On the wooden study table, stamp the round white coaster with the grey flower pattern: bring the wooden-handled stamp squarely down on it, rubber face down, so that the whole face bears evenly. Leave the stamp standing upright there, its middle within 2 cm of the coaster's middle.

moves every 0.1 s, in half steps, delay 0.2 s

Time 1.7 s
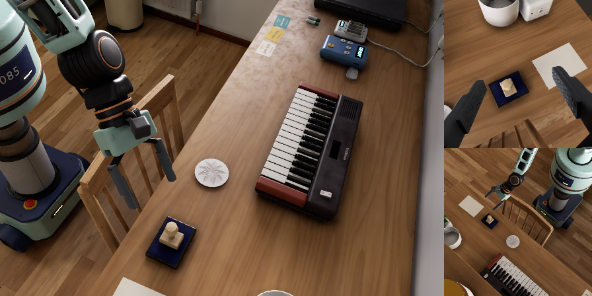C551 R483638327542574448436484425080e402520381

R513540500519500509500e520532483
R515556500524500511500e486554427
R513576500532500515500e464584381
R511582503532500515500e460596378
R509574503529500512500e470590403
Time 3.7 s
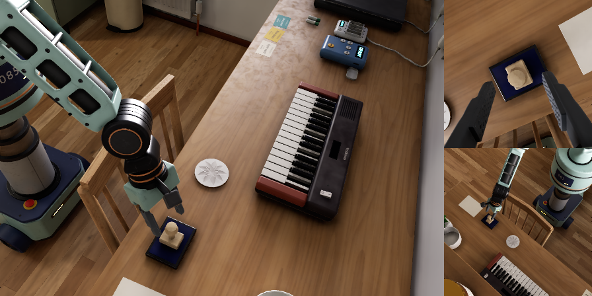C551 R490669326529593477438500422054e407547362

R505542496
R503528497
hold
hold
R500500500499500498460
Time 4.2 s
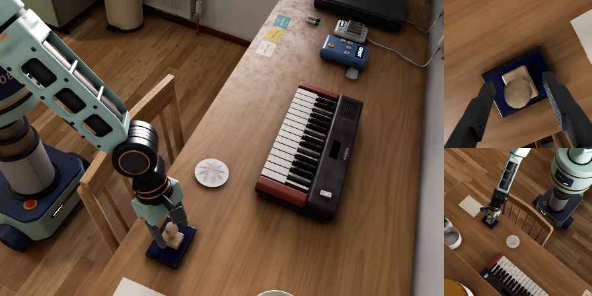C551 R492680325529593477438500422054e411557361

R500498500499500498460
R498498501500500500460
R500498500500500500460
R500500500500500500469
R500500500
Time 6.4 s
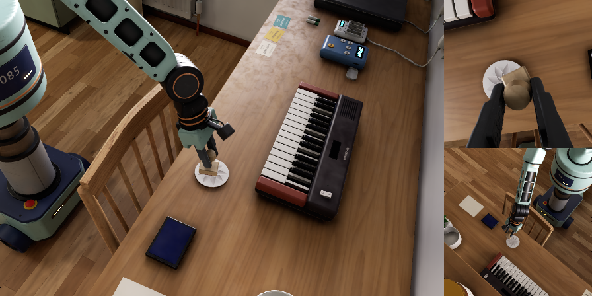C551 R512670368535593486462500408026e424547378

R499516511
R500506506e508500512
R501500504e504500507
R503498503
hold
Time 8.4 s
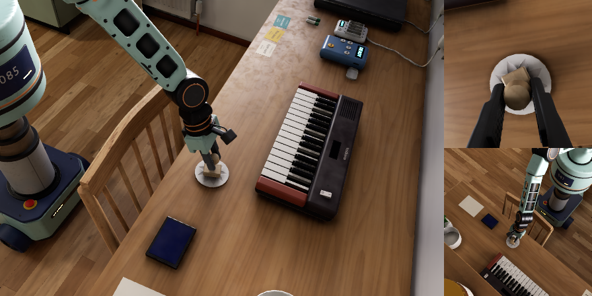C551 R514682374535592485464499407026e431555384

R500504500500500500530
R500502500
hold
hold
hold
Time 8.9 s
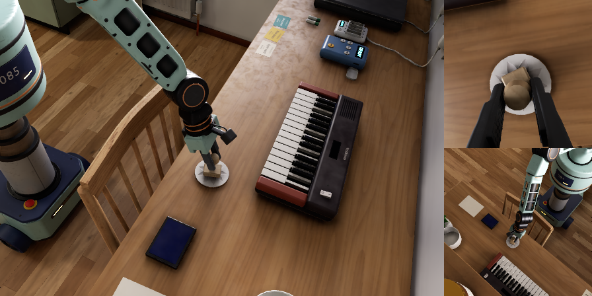C551 R514682374535592485464499407026e431555384

hold
R497496503500500500524
R495484504
R491466505
R488444502
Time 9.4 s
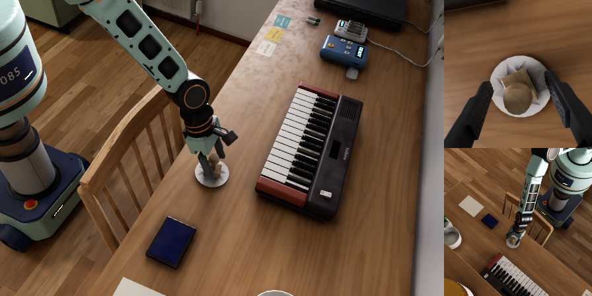C551 R514683374535592486464499407069e432555384

R485424500
R484402503
R482390503
R483390505
R486402510
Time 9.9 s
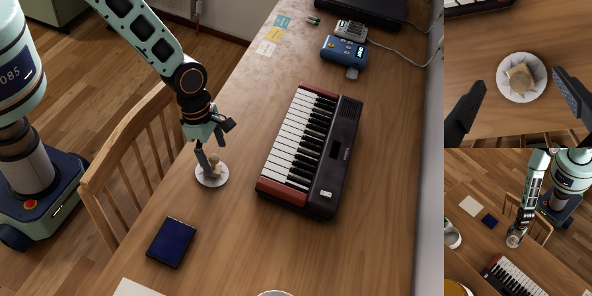C551 R512672374535592485464499407080e427546384

R490422509
R492442507
R497466503
R498482501
R498494501
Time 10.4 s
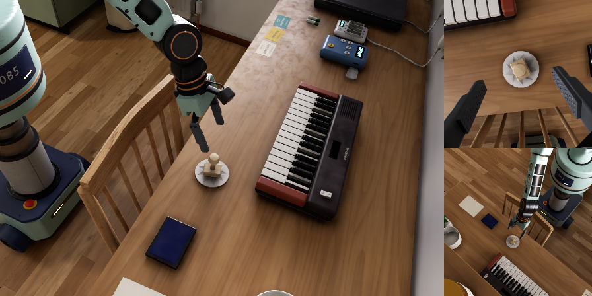C551 R509653376535592485464499407080e418534383

R498498501
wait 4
R500498500
hold
hold
hold
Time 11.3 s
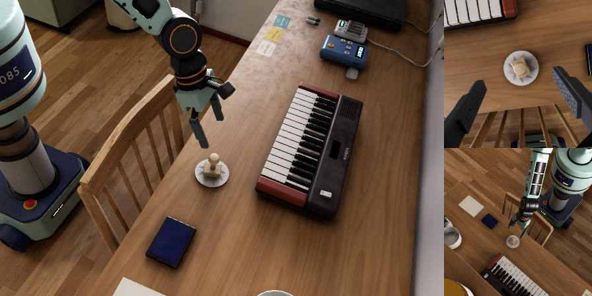C551 R509651376535592485464499407080e417533383

hold
R500498500
hold
hold
hold
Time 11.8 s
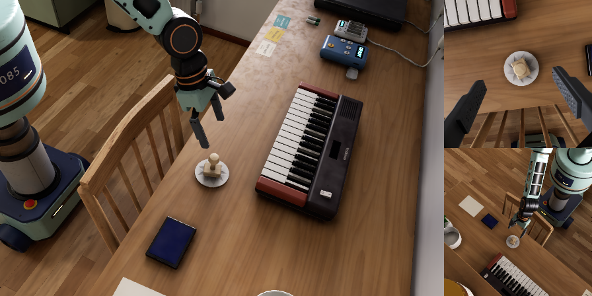C551 R509651376535592485464499407080e417533383

hold
hold
hold
R496498499
R494498500
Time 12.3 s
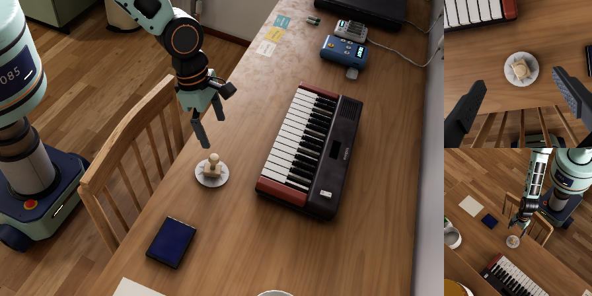C551 R510651376535592485464499407080e418533383

R496500501
R501500504
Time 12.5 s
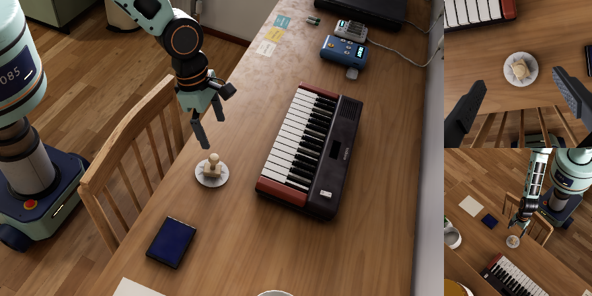C551 R509651375535592485464499407080e417533383

R503498503
R503498503
hold
hold
R499500496
hold
hold
hold
hold
hold
hold
R500498500
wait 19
R498500501
R497500503
R495498504
R498498501
R499498496
R501498496
R499498496
hold
hold
R501500504
hold
hold
hold
hold
R500498500
hold
hold
hold
R500500500
hold
hold
hold
hold
hold
hold
hold
hold
hold
hold
hold
R498498501
hold
R496498501
hold
hold
R501500502
R503500503
hold
hold
R500498500
R499500496
hold
hold
hold
R500498500
hold
hold
hold
hold
hold
hold
hold
hold
hold
hold
hold
hold
hold
hold
R500500500
hold
hold
hold
hold
hold
R498498501
R497498503
hold
R496498501
R499500496
hold
R501498496
hold
hold
R501500504
hold
hold
hold
hold
hold
hold
hold
hold
hold
R500498500
hold
hold
hold
hold
hold
R498500501
hold
hold
hold
hold
hold
hold
hold
R501498504
R501498504
hold
hold
hold
R497500497
done
